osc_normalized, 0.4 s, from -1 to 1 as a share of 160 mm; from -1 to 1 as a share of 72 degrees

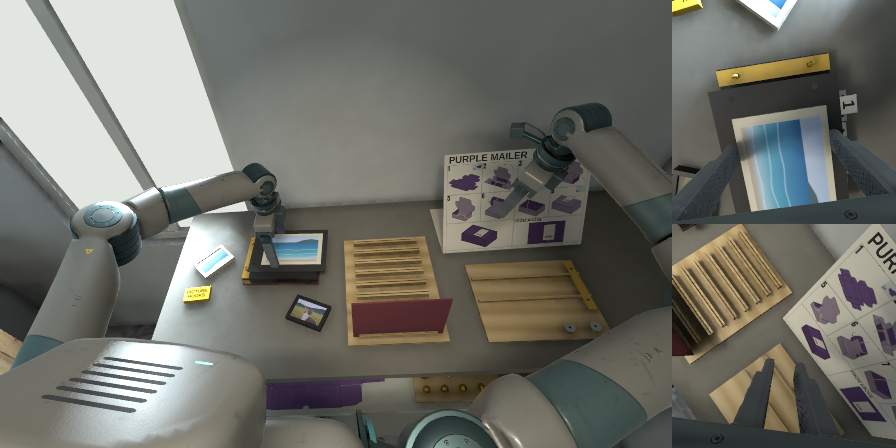R 573 -576 276, 20 15 -97, 64 -77 1, 26. L 710 0 83, 0 0 -100, 99 -16 0, 114. Base. Camera 19 -142 907, 67 -3 -74, -12 -99 -6

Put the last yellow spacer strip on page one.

[-0.174, -0.523, -0.436, -0.019, 0.091, -0.294, 0.60, 0.000, 0.000, 0.000, 0.000, 0.000, 0.000, -0.58, 0.000, 0.000, 0.000]
